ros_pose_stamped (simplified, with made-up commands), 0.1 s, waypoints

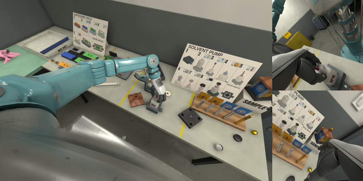R 553 -401 203, 0 0 -100, 98 -17 0, 96, tips 15 -12 123, 21 106 124, 4 106 125. L 463 100 119, 0 0 -100, 39 92 0, 29, tips 21 -25 124, 24 -69 125, 6 -68 125. Base. Camera 97 35 677, 51 29 -81, 49 -87 0
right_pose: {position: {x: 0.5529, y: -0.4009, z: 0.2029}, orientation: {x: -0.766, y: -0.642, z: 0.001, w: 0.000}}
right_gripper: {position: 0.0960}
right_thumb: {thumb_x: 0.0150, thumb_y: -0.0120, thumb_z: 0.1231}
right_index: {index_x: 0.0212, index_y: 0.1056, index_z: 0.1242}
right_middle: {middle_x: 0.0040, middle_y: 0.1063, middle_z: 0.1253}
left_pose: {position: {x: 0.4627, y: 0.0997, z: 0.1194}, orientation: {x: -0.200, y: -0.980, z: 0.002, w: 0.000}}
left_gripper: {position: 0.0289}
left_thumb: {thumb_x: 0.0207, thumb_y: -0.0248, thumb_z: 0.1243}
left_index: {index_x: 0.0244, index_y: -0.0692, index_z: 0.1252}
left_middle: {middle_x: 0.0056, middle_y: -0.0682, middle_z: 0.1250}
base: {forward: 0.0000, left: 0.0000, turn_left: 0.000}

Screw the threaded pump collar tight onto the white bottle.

right_pose: {position: {x: 0.5536, y: -0.4008, z: 0.2024}, orientation: {x: -0.766, y: -0.643, z: 0.002, w: 0.003}}
left_pose: {position: {x: 0.4628, y: 0.0996, z: 0.1203}, orientation: {x: -0.207, y: -0.978, z: 0.002, w: 0.000}}
left_gripper: {position: 0.0137}
left_thumb: {thumb_x: 0.0107, thumb_y: -0.0470, thumb_z: 0.1173}
left_index: {index_x: 0.0225, index_y: -0.0568, index_z: 0.1221}
left_middle: {middle_x: 0.0058, middle_y: -0.0591, middle_z: 0.1215}
base: {forward: 0.0000, left: -0.0004, turn_left: 0.000}
